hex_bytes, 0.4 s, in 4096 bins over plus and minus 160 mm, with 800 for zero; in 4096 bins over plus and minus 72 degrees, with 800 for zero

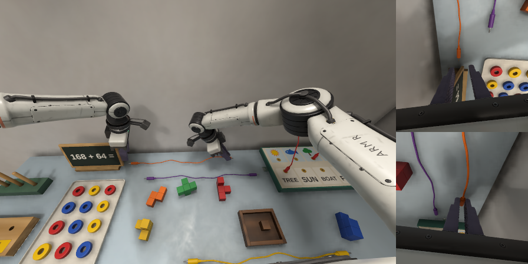R 142 526 382, 54 84 3, -1 -4 100, 11. L -312 463 349, -26 96 4, 21 10 -97, 34. Base. Camera 567, 0 69 72, 100 0 0

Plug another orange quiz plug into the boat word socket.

79D7ED6E07FD9B3871FF988D7DF9097FF6548A3BCA800800800
